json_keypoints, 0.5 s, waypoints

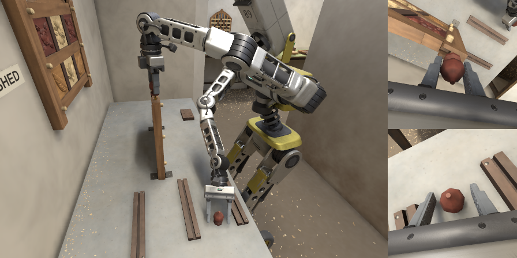R 379 301 26, 29 68 -67, 92 -39 0, 62. L 528 -11 437, 0 0 -100, -12 99 0, 37. Base. Camera 636 688 695, -30 -80 -53, -94 34 3
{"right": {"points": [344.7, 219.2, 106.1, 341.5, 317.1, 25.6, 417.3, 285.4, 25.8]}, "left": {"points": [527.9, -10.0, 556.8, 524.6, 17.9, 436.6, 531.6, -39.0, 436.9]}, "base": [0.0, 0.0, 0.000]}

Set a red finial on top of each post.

{"right": {"points": [345.0, 219.4, 105.7, 357.9, 310.7, 25.4, 401.5, 292.4, 25.6]}, "left": {"points": [528.2, -9.7, 556.5, 525.3, 13.0, 436.4, 531.2, -34.1, 436.7]}, "base": [-0.1, 0.0, 0.000]}
